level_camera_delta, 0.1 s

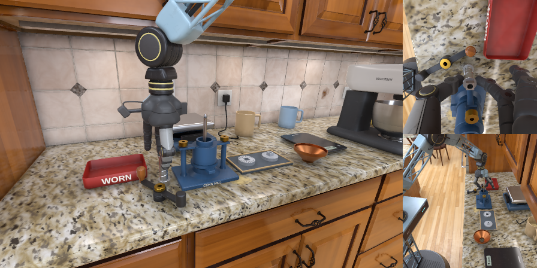R -101 235 499, -3 100 5, -37 -6 93, 23, tips 0 -25 175, 30 95 177, 0 21 177, -30 98 175. Camera 1234, 0 31 95, 100 -2 0

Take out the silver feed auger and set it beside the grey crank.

R500500500500500500519t500490500i500518490m500510500r500518489
